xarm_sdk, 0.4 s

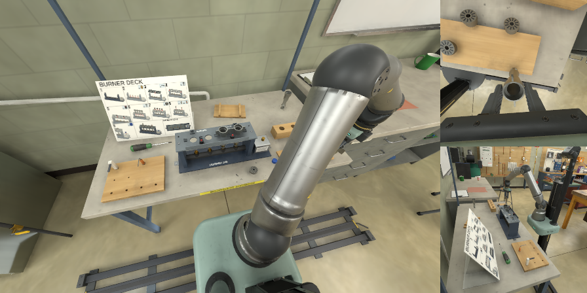R 284 -447 125, 0 1 -100, 29 -96 -1, 38. Base. Camera 5 135 635, 59 -12 -80, -20 -98 0
arm.set_servo_cartesian([284.0, -446.7, 125.1, -179.6, -0.1, 16.8])
arm.set_gripper_position(296)
base.move(0.0, 0.0, 0.0)

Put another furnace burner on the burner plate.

arm.set_servo_cartesian([289.3, -426.4, 170.4, -179.7, -0.1, 19.3])
arm.set_gripper_position(0)
base.move(0.0, 0.2, 0.0)
